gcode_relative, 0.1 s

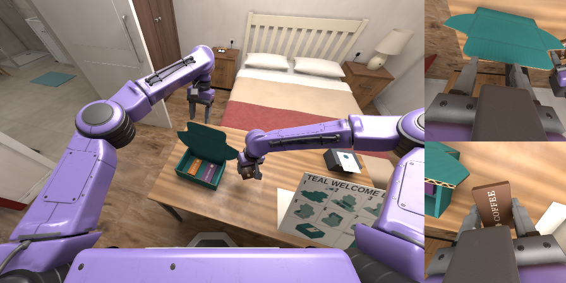R 424 -155 128, 3 0 -100, 22 -98 0, 53. L 568 51 310, -24 10 -97, -38 -93 0, 56. Base. Head 0 52. Camera 124 -1 717, 62 0 -79, 0 -100 0

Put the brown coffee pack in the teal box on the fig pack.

T1 G91 G1 X3.0 Y25.0 Z-0.1 A0.0 B0.1 C-5.0 S49.8
